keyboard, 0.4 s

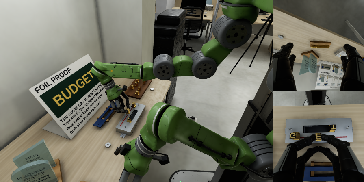R -73 600 684, 43 88 -18, -38 0 -93, 9, tips 19 -12 145, 18 13 146, -18 5 145, -18 -5 145. L -53 493 263, -47 88 -1, 1 0 -100, 126, tips 18 74 147, 18 -74 147, -18 -74 147, -18 74 147. Base. Camera 1478, -1 57 82, 100 1 0

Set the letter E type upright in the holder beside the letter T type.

R> d1 x9 L> d1 r1
